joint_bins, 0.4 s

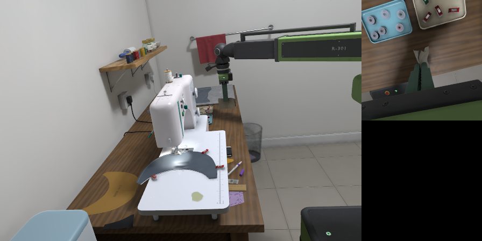R joints 38 187 0 -90 -36, 607 -435 831, 0 0 -100, -4 -100 0, 3. Torso joints 587. Camera 602 919 1253, 18 -92 -35, -98 -14 -15

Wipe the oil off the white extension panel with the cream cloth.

128 128 128 128 128 13 160
